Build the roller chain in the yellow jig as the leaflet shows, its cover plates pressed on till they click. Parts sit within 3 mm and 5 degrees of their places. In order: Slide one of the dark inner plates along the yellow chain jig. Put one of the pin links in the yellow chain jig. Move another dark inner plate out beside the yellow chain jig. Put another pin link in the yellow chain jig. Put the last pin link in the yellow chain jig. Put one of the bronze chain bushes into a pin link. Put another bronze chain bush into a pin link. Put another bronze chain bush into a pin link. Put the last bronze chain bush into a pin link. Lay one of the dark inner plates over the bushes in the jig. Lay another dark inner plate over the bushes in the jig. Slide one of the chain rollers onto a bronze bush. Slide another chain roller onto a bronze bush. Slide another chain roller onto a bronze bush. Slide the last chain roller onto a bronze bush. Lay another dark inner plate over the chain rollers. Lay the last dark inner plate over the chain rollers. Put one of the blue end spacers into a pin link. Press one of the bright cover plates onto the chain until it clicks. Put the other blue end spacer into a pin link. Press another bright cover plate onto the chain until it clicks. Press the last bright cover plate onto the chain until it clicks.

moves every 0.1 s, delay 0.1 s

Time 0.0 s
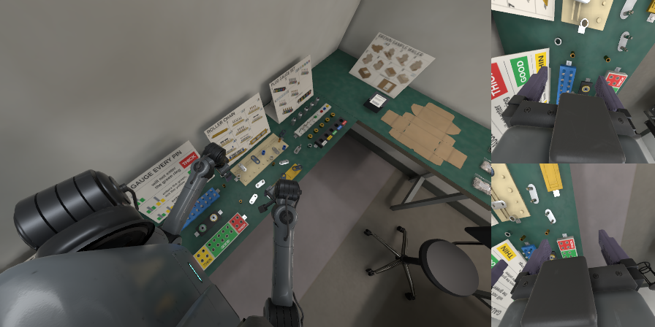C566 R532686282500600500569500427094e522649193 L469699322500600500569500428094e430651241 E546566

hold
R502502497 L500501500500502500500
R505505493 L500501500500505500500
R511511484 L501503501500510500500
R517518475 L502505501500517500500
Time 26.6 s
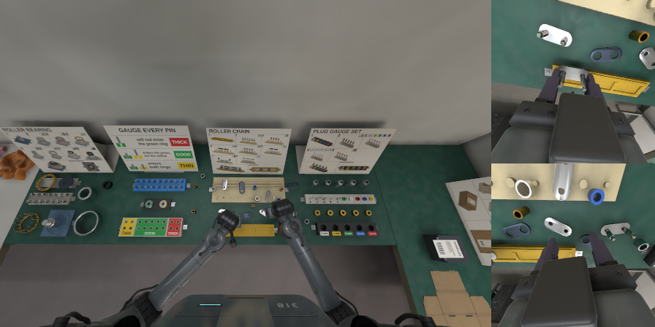C568 R537722272499600500598501518063e565647189 L483721260499600500600501500050e421647195 E500569

R545496501500503500500 L523505492
R535497500500502499500 L515503495
R527497500500502499500 L509502497
R519498501 L504500499
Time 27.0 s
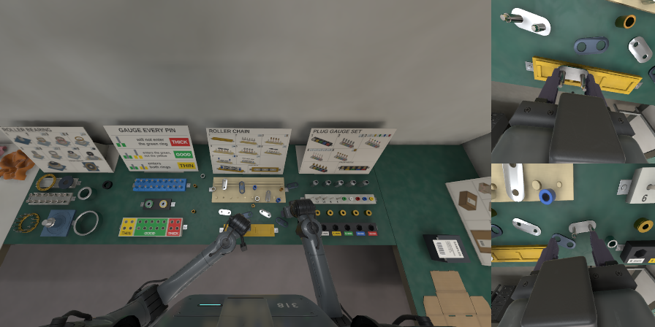C568 R556720272499600500599501515063e560646183 L492723257500600500600500500050e425649199 E500569

R511499501 L501500500
hold
R501500500
L500499500
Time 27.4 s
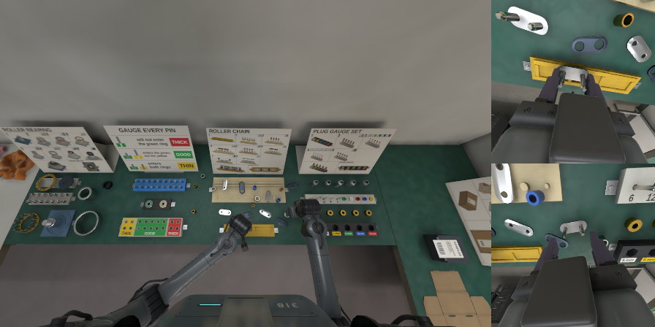C568 R560719272499600500599501514063e558646183 L492723257500600500600500500050e425649200 E500569

R500500500
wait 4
R500500501
hold
hold
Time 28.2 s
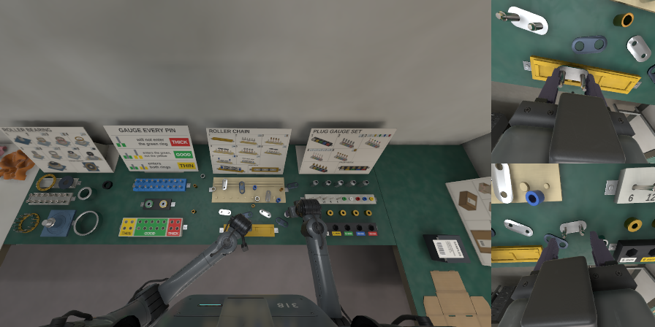C568 R560719272500600500599501514063e558646183 L492723257500600500600500500050e425649200 E500569

hold
R500505500 L506501497
R500510500500500499500 L512502493
R500516500 L518503490
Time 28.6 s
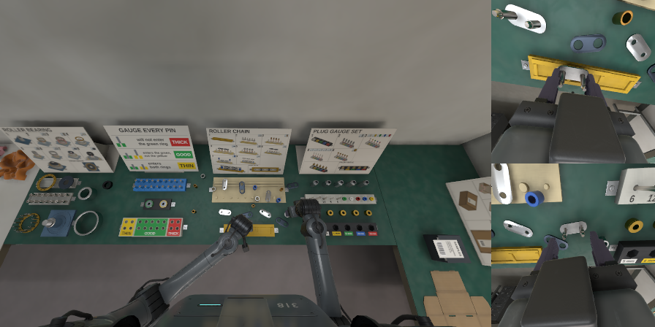C568 R560721272500600500599500514063e558646184 L494724256500600500600500500050e426649200 E500569

R500520500 L521505488
R500520500 L516508490
R500517500 L508511494
R500512500 L504510498
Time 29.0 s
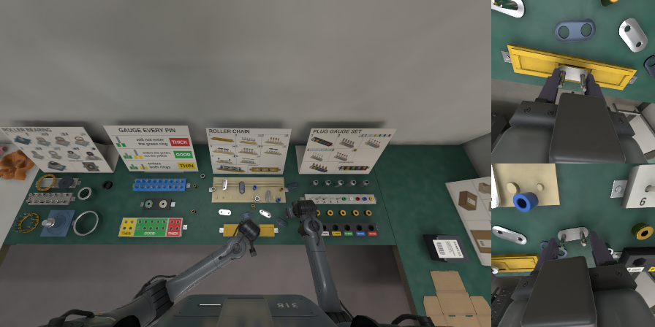C568 R560729272500600499599500514063e560647186 L501727251500600500600500500050e429649203 E500569

R500507500 L501506499
R500503500 L500503500
hold
hold
